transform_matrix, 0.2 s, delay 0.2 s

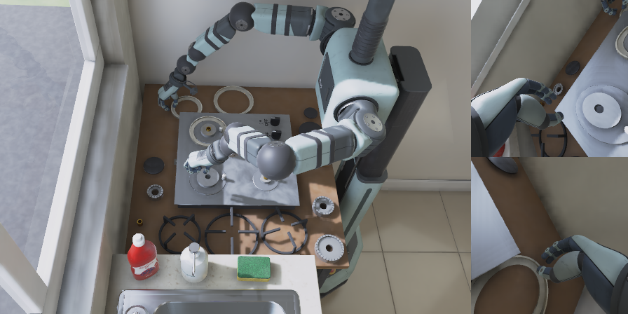R 616 -244 31, -15 -3 -99, 95 27 -15, 14, tips 13 26 104, 20 52 105, 5 53 105, -8 34 55. L 503 138 162, 0 0 -100, -98 17 0, 25, tips 12 -21 104, 20 -58 105, 6 -59 105, -8 -34 55. Base. Camera 497 981 1429, -7 -58 -81, -100 3 6
right matrix: -0.268 0.952 -0.146 0.616 0.963 0.266 -0.028 -0.244 0.012 -0.148 -0.989 0.031; gripper: 0.014; thumb: 0.013 0.026 0.104; index: 0.020 0.052 0.105; middle: 0.005 0.053 0.105; ring: -0.008 0.034 0.055
left matrix: -0.173 -0.985 -0.002 0.503 -0.985 0.173 0.001 0.138 -0.001 0.002 -1.000 0.162; gripper: 0.025; thumb: 0.012 -0.021 0.104; index: 0.020 -0.058 0.105; middle: 0.006 -0.059 0.105; ring: -0.008 -0.034 0.055
base: 0.000 0.000 0.000

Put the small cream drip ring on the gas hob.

right matrix: -0.268 0.952 -0.146 0.614 0.963 0.266 -0.028 -0.244 0.012 -0.148 -0.989 0.012; middle: 0.005 0.054 0.105
left matrix: -0.173 -0.985 -0.002 0.503 -0.985 0.173 0.000 0.138 0.000 0.002 -1.000 0.162
